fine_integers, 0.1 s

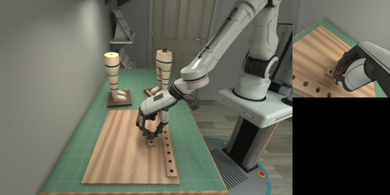R 702 40 47, 5 -1 -100, 91 -42 5, 16, tips 22 47 176, 34 85 178, 9 84 178, -14 57 92, -30 56 83. Base. Camera 910 464 492, -34 -79 -50, -92 39 1
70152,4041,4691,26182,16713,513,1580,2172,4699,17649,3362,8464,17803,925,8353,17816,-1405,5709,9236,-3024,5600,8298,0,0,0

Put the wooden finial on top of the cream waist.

70229,3797,6108,26182,16709,518,19,2299,6345,17175,3267,7769,17557,807,7520,17464,-1405,5694,8843,-2914,5685,7906,1,14,0
